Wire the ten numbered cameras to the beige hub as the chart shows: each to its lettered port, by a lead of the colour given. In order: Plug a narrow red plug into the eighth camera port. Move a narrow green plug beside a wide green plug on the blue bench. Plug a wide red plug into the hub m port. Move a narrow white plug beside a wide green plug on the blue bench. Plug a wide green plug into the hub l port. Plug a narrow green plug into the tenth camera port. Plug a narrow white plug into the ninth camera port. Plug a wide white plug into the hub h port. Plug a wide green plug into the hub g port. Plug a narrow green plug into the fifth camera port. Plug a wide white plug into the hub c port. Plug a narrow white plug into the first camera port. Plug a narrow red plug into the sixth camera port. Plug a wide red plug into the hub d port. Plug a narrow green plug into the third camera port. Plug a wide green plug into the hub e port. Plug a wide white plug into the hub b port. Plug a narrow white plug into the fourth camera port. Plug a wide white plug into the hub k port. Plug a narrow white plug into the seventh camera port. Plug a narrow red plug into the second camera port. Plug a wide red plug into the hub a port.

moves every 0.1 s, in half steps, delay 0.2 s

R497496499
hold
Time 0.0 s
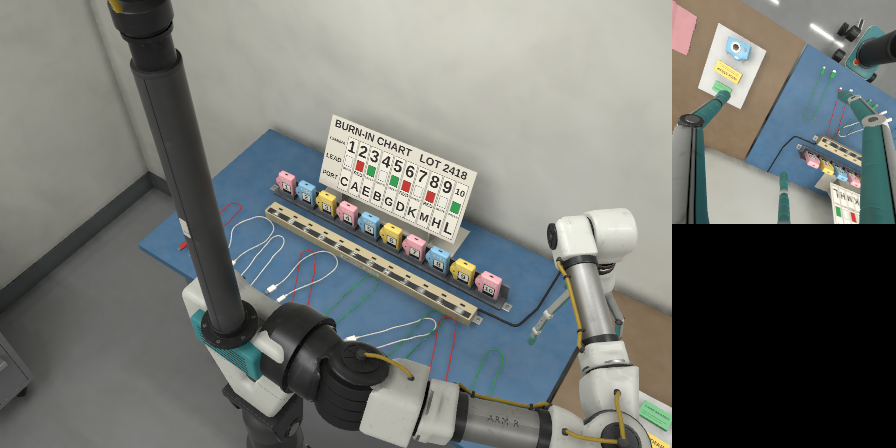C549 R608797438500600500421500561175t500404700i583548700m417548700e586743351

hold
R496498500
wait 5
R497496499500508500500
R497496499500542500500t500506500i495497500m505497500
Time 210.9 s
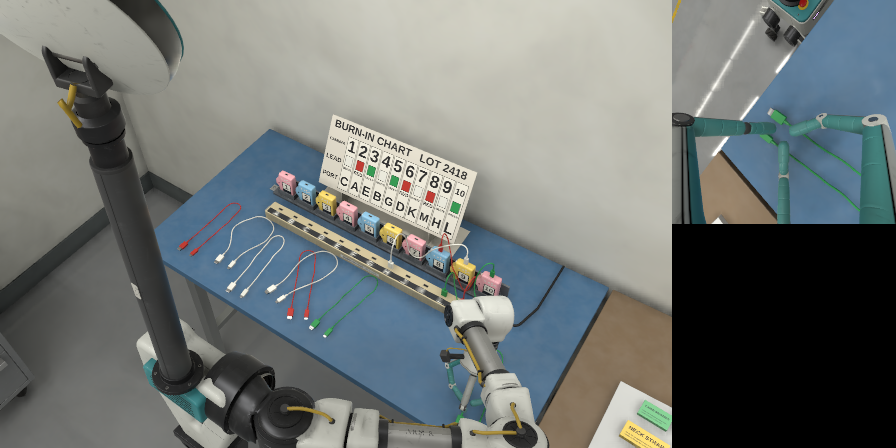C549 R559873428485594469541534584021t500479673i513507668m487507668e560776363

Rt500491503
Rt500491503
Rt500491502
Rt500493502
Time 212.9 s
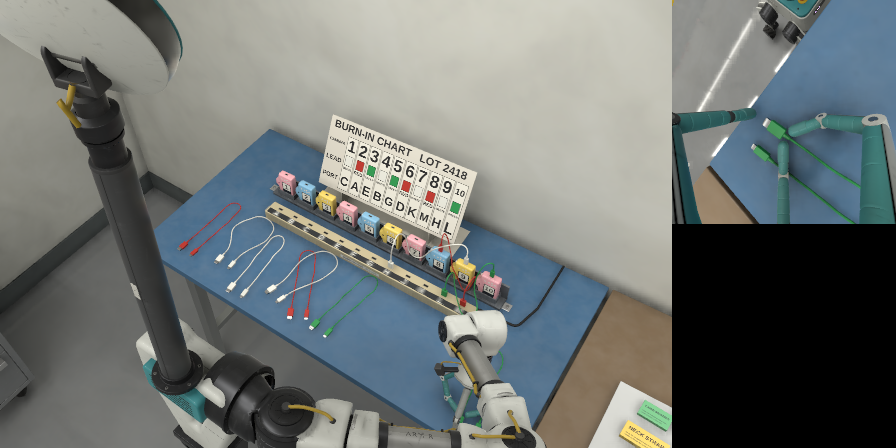C549 R557883425485594470542534584025t500465676i510506667m490505667e559780362

R499496503t500505494i496498500m504498500
Rt500505497i496498500m504498500
R499498503t500504499i499500500m501500500
R499498503t500505500i500501500
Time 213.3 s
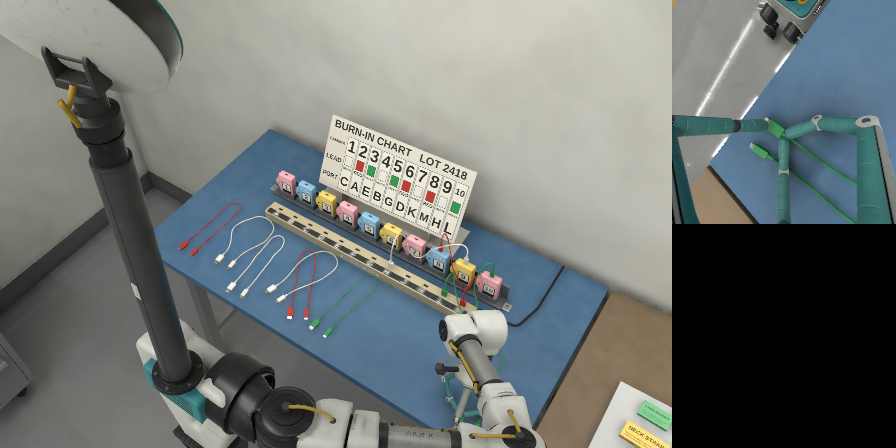C549 R557883425485594470542534584016t500473668i507504668m493503668e559780362

Rt500505500
R499494503t500505500m500501499
R498488501t500505500
R498476501t500505500
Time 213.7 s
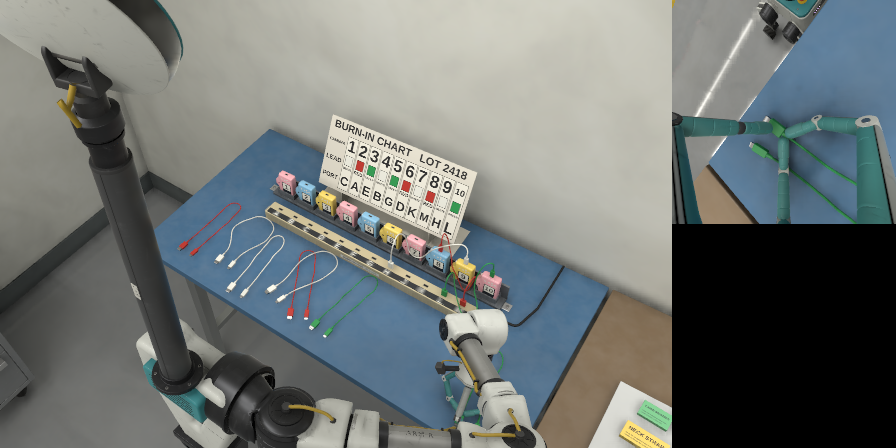C549 R557882426485594470542534584012t500479668i508505668m493504668e559780362

R498466501t500505500
R500456504t500505500
R501448508t500505500
R503446512t500505500
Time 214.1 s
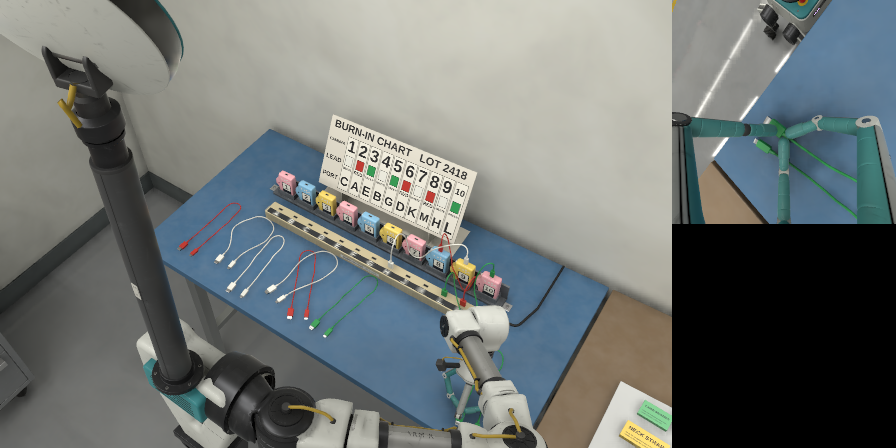C549 R557877426485594470542533584008t500486668i508505668m492504668e559778361

R504450514t500505500
R502466510t500505500
Rt500505500
Rt500505500
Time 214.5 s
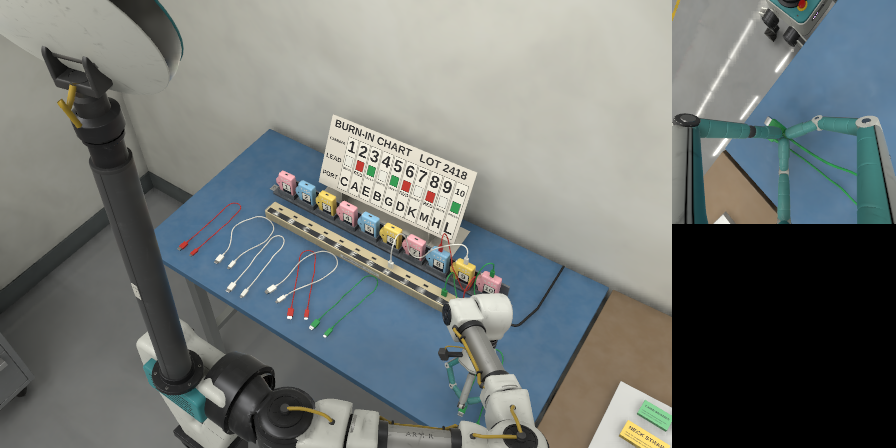C549 R558870428485594470542534584004t500492667i508505668m492504668e559776362

Rt500501499i498499499m502499499
Rt500502498i495497497m505497497
Rt500505496i491495495m509495495
Rt500506496i490494494m510495494
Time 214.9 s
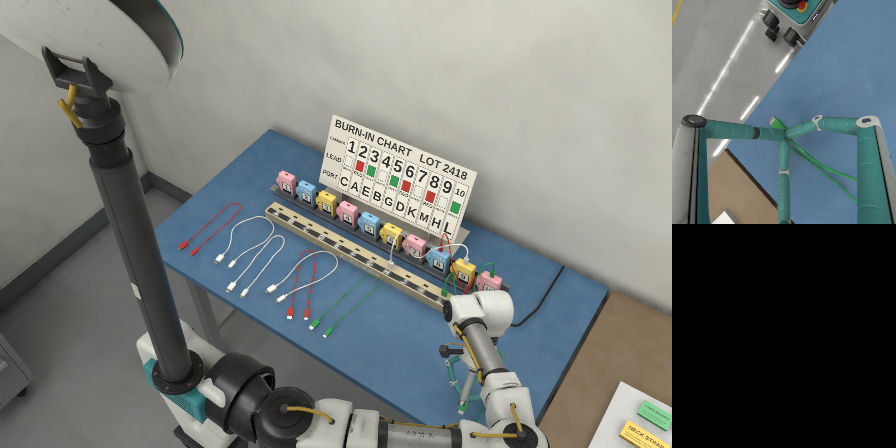C549 R558869428485594470542534584001t500495666i507504668m493504667e559776362

Rt500506496i490495494m510495494
R494494507502500499500e501490502
R485476535510500493500i490495494e501488508
R471456569520502487500e501486508
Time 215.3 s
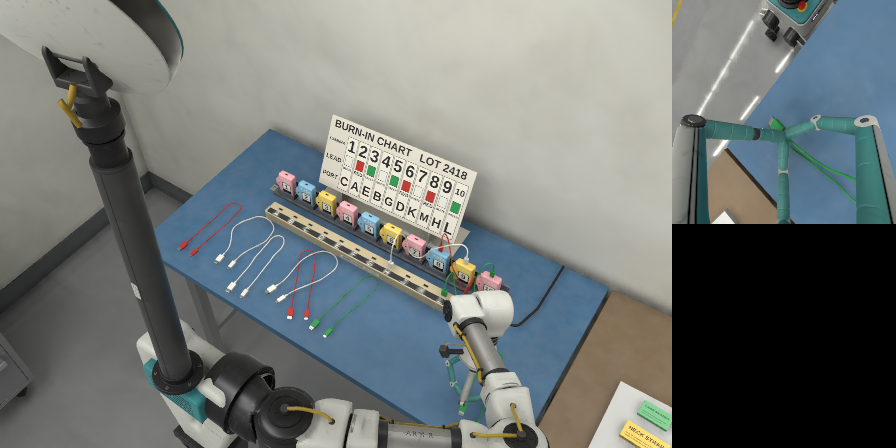C549 R558869429485594470542533584000t500497664i507503667m493503667e559776362

R457452595529504481500e502490514
R447458604531504480500e503490527
R443468608531504480500
R440472607531504480500
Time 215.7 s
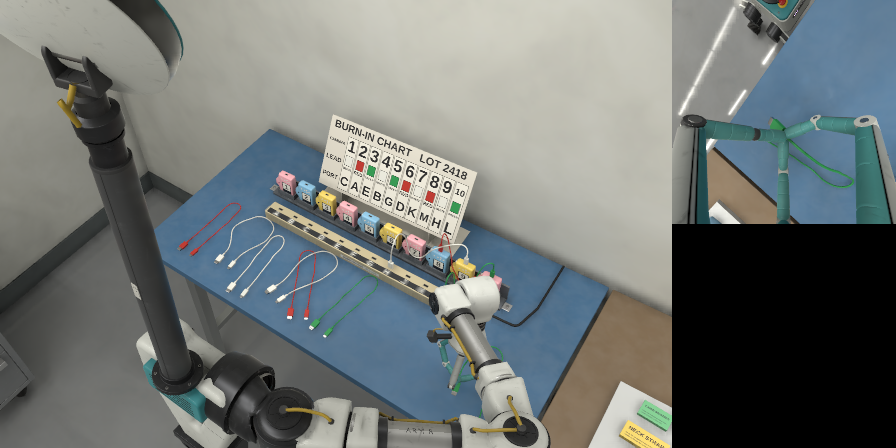C549 R553862444494599484546517587000t500497664i507503667m493503667e560773366

R438476608532504479500
R436478609532504479500
R436482609533504481500e500506559
R438484608531504482500
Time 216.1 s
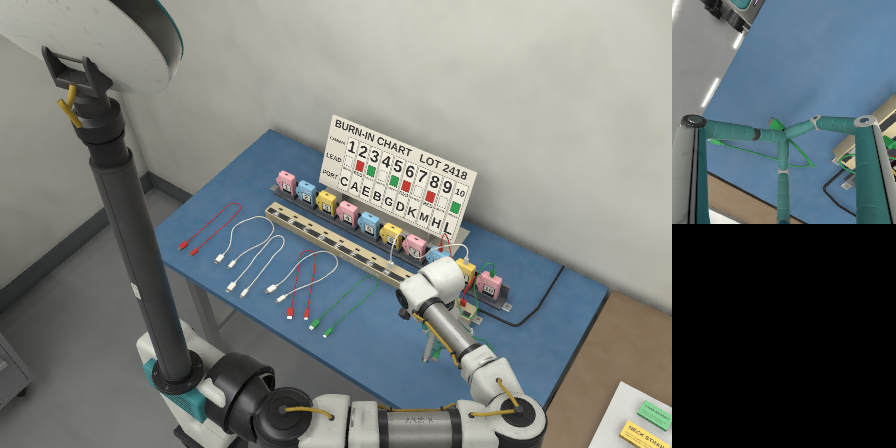C549 R542858468509599505549491587000t500497664i507503667m493503667e560773375

R439484605531502482500
R438486608531502480500
R438488608532504479500
R439490610532504479500e481526587
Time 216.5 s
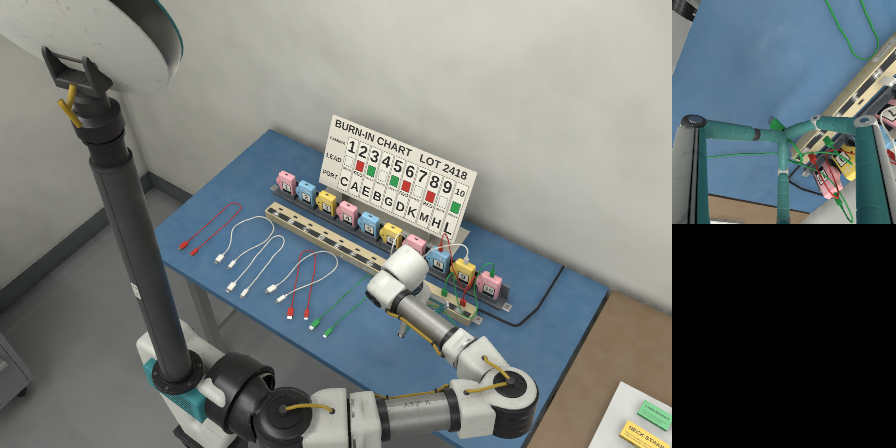C549 R533856486519596521549473583000t500497664i507503667m493503667e559775389

R441492609532504479500e476526589
R442494611532502479500e467530595
R442498613532502479500e464536592
R445500614532502479500e456542594
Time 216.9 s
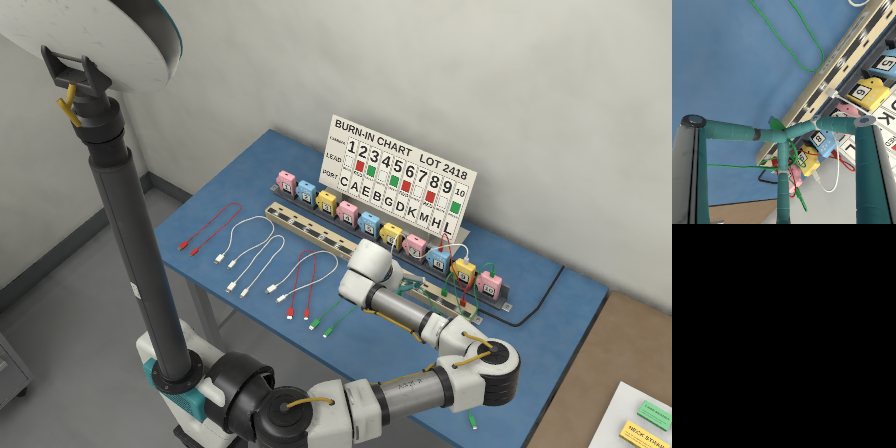C549 R523854510533586540545449573000t500497664i507503667m493503667e555780407

R448504615533504481500e451542592
R452512615531504482500e445544588
R461526611524502485500e441544580
R472538604517500488500e444542571
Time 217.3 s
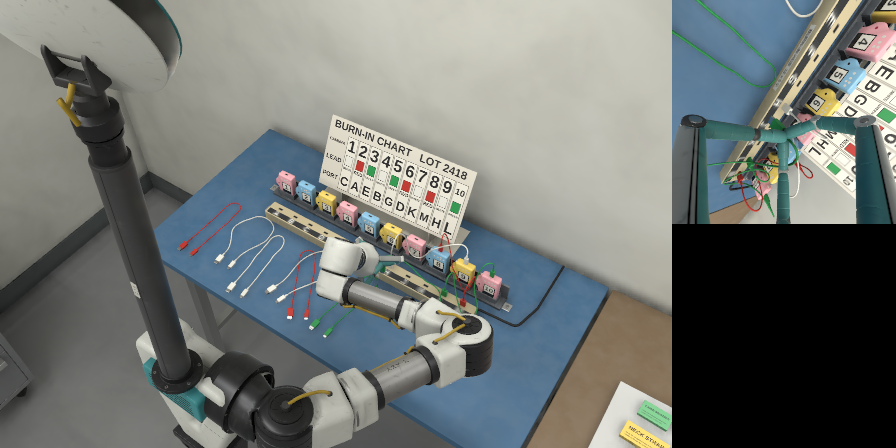C549 R516854529542574552541433562000t500497664i507503667m493503667e546787425

R486548578510500493500e457538547
R498548549
R503532521
hold
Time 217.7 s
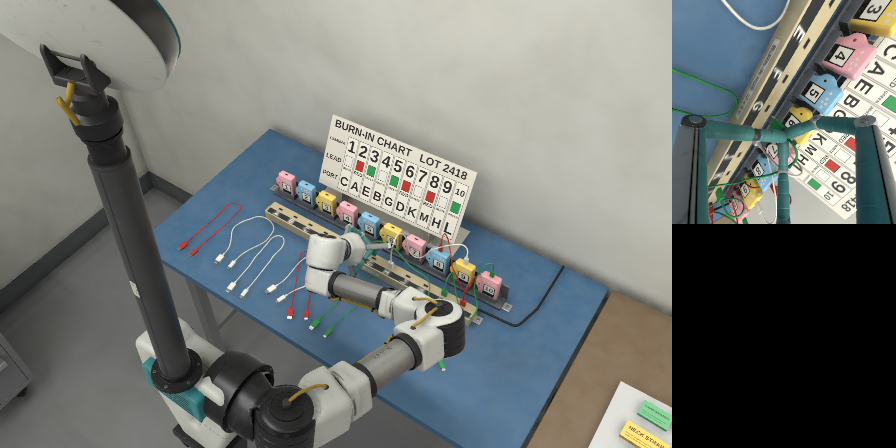C549 R513863545546568557538427557000t500497664i507503667m493503667e537794435

hold
hold
hold
R500500500499506503500
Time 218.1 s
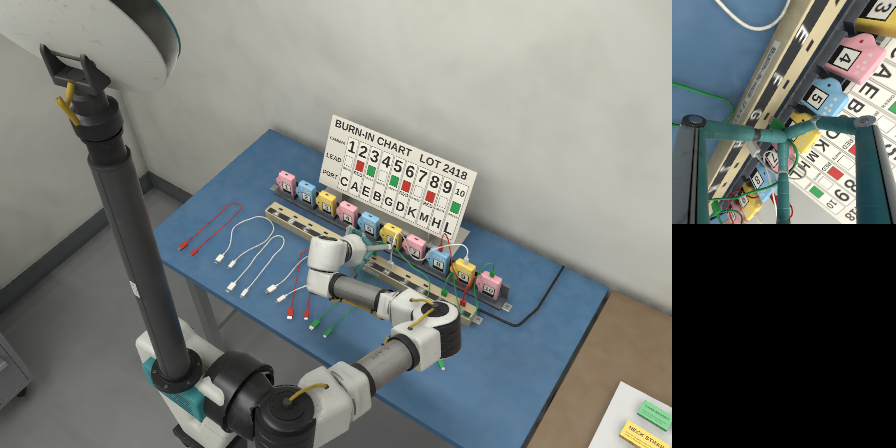C549 R513864545546568558537427557000t500497664i507503667m493503667e537795435

R500502500499512507500
R501504502498516510500
R501504502496516511500
R499504503
R498506501499506503500
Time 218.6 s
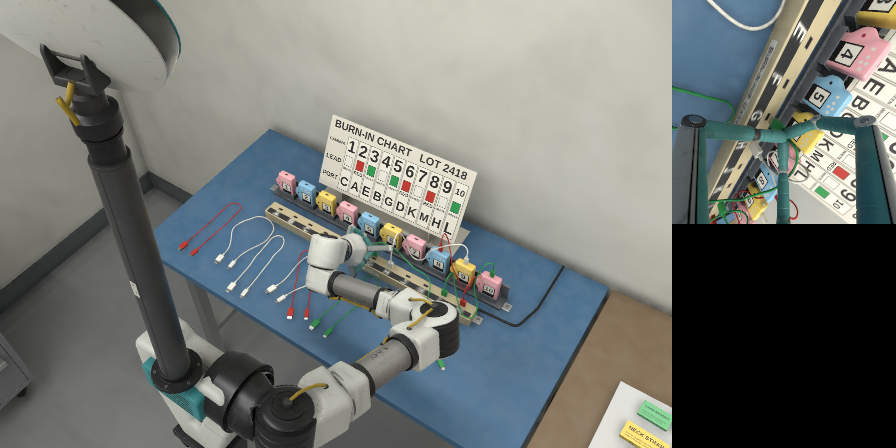C549 R514865545547570554544429555000t500497664i507503667m493503667e535796436

R497504499
hold
hold
R497498499
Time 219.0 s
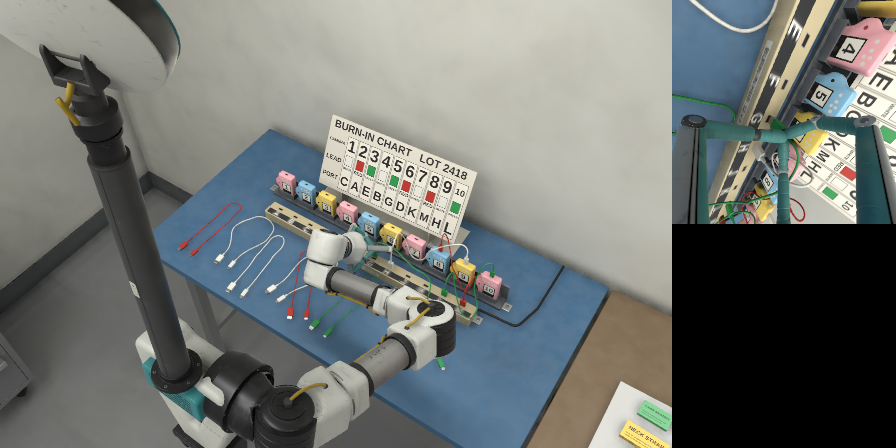C549 R514865545547572551548430553000t500498664i507503667m493503667e534797437

R497496497
R496494495498500501500
R495494493499500503500
R496496495
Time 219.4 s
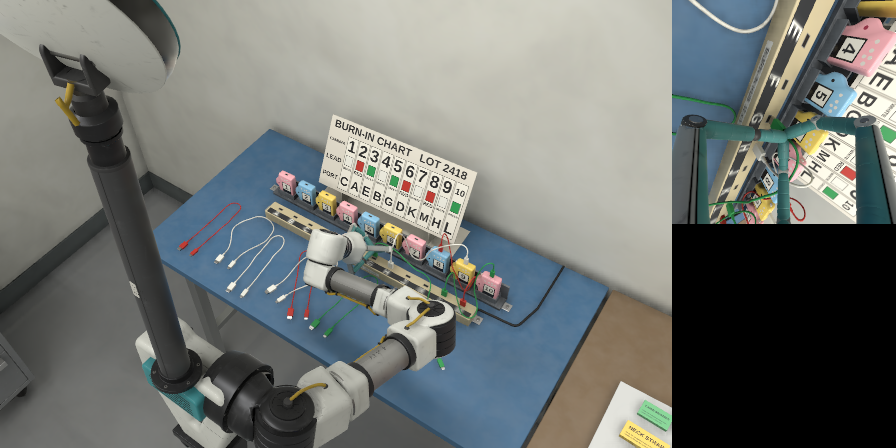C549 R514865545547572551548431553000t500498664i507503667m493503667e534797437

R497500497
R497504499
R497506499
R497506499e498498501
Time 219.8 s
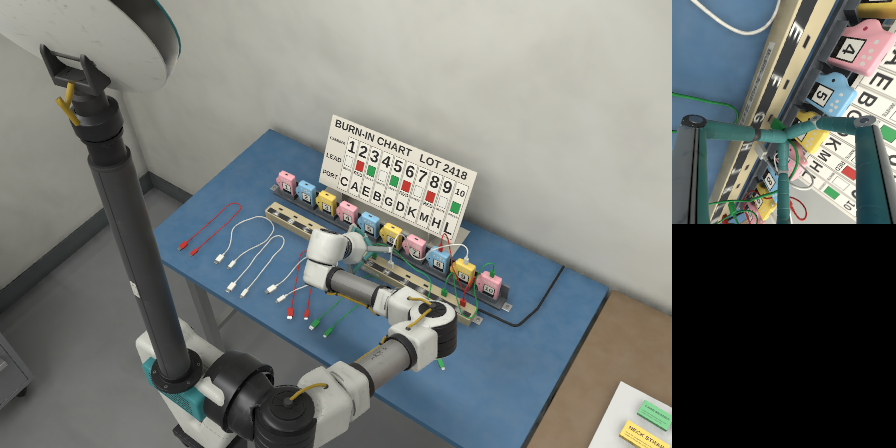C549 R513865544546573551549431554000t500498664i507503667m493503667e535797436

R497506499
hold
hold
R498510501
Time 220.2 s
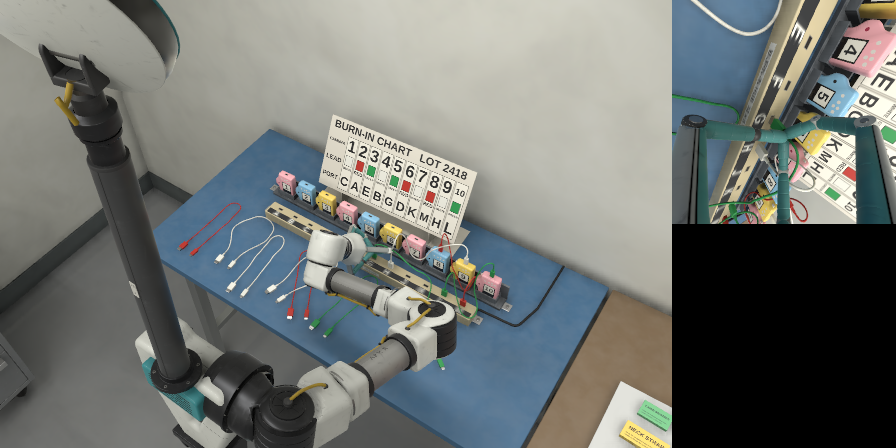C549 R513866544546573551549431554000t500498664i507503667m493503667e535796437

R497514499
R499518498
R498522496
R498524496
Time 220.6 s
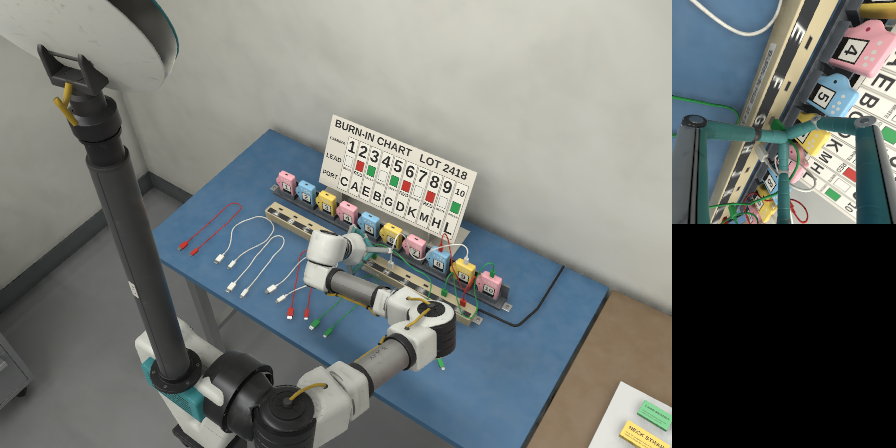C549 R513866544546572551549431553000t500499663i507504667m493504667e534797437

R497524497
R497522497
hold
R499514498
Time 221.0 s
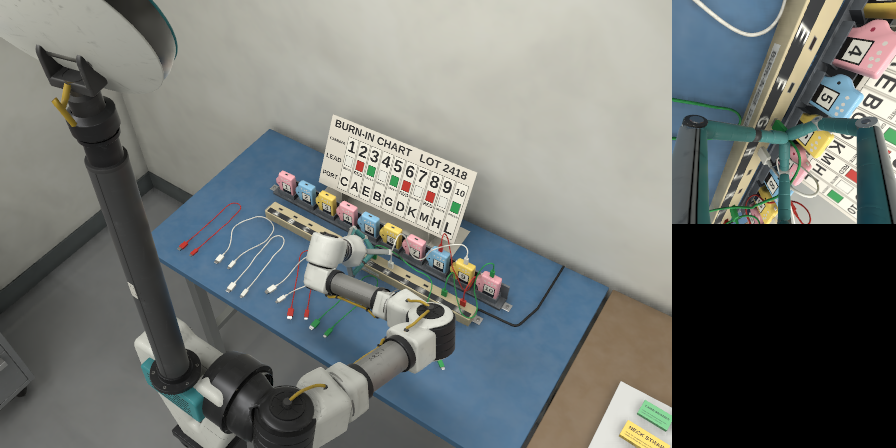C549 R513869544546572551549431553000t500499663i507505667m493505667e534798437

hold
hold
R499506498t500501500i492494495m509494495
R497498499t500495502i497497498m503497498
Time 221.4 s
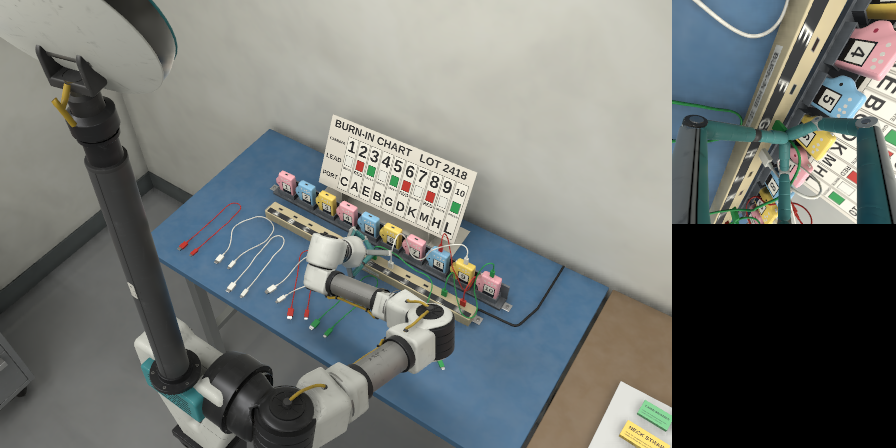C549 R513869544546572551549431553000t500499663i507505667m493505667e534798437

R497496499t500489504i503501500m497501500
Rt500487504i505502501m495503501
R497496497i506503501m494503501
R497492497i504502501
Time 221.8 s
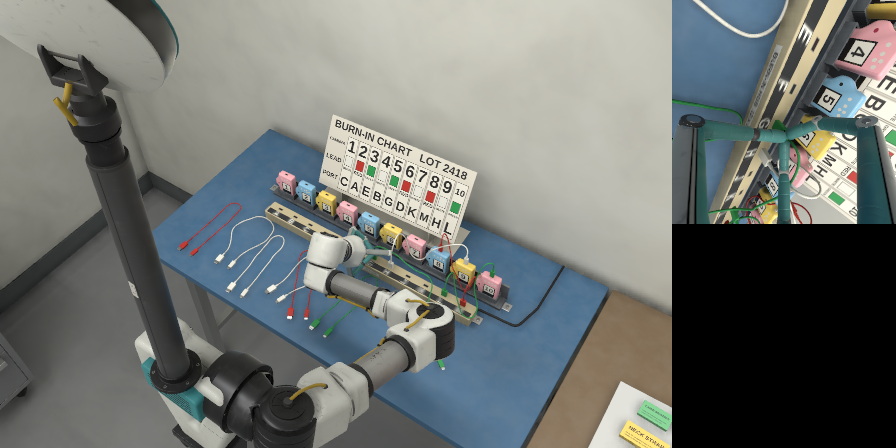C549 R513869544546573551549432554006t500491666i508505666m492505666e534798436

R490484491i501501500m499501500
R485474485e506486499
R473458473e510480498
R464444459498498501500e515472494
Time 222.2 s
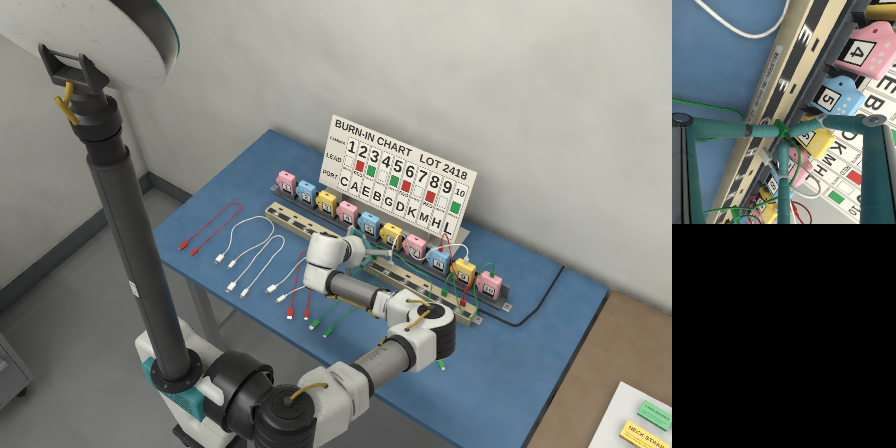C549 R512866543546573551549431554017t500485667i513508667m487508667e535797436

R469438444488490503500e527462482
R483442431476482506500e538450468
R503456422466476508500e547444453
R518464418464474507500
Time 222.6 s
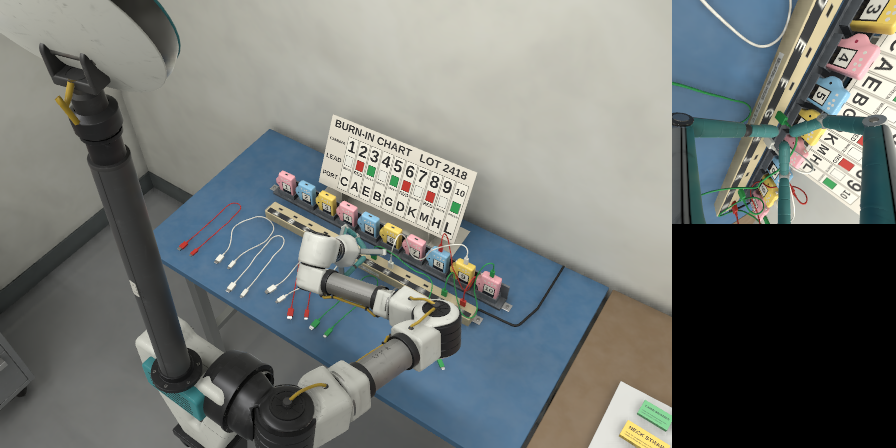C549 R507858535543575550548434558017t500485667i513508667m487508667e539791433

R533472416462472508500
R542478416463472510500
R548486420463472510500
R549490422465472509500e535458435
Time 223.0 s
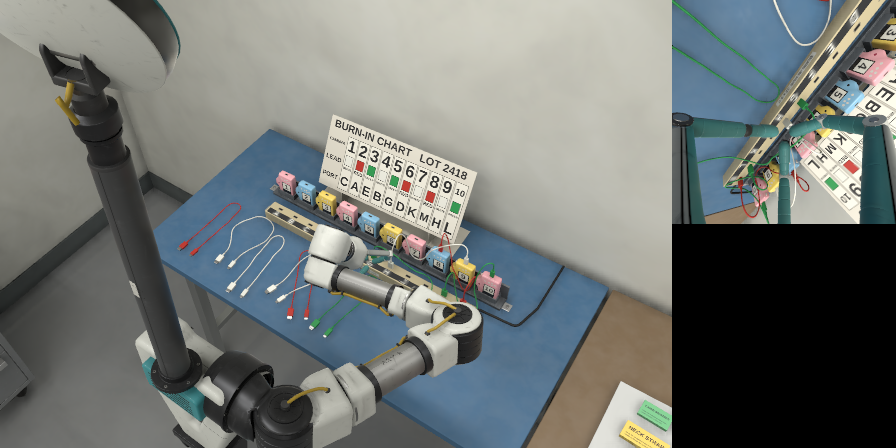C549 R512853518531588537538453580017t500485667i513508667m487508667e548782422

R549492424465472509500
R552496425463472510500
R556498428463472510500
R556502429465472509500
